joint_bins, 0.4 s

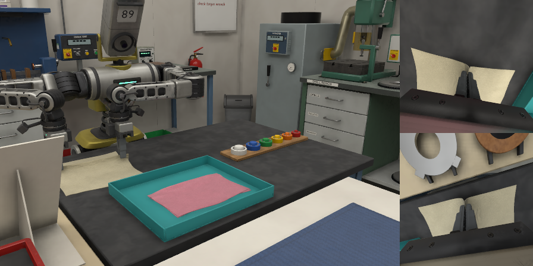R joints 124 87 -122 129 92 -90 -46, 310 -345 43, -1 0 -100, -100 6 1, 2. L joints 90 -10 -89 87 89 -91 4, 324 -139 40, 1 0 -100, 100 -6 1, 2. Torso joints 290. Base. Camera 1395 -621 473, -76 58 -30, 61 80 0

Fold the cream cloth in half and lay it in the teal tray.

130 128 131 128 131 125 128 0 129 128 130 128 129 126 128 1 128 128 128 128
